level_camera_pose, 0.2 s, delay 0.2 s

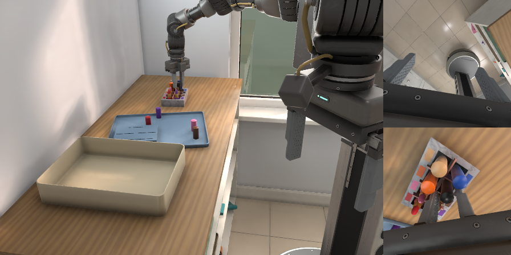R -80 584 1580, 0 100 0, 78 0 62, 30. L 161 259 370, 0 100 0, -43 0 90, 110. Base. Camera 1519, -1 46 89, 100 3 0
R480646645500600500578500562030 L540565342500600500457500590110 B500500500

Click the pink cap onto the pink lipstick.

R480639644
